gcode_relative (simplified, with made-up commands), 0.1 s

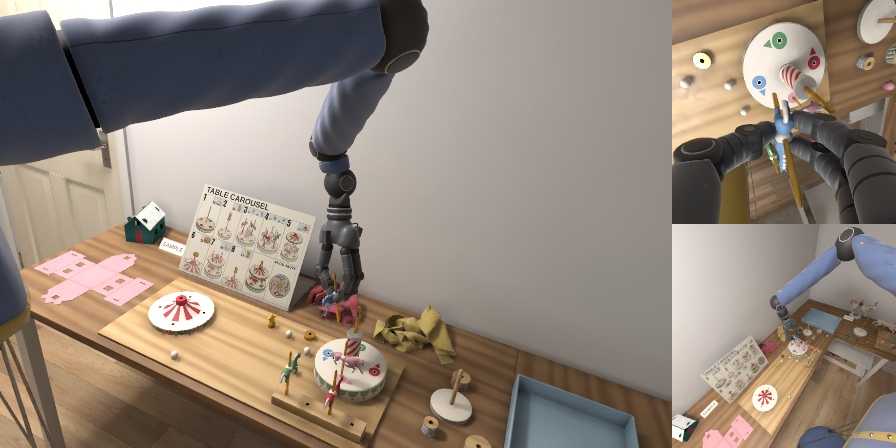R 759 -260 998, -23 -28 -93, -5 -95 30, 13, tips 0 -19 177, 15 15 178, -15 17 178. Base. Camera 16 -803 1645, 71 54 -45, 64 -76 10

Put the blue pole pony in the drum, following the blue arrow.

G91 G1 X-0.5 Y1.3 Z-18.7 A0.2 B2.2 C3.9 S0.0
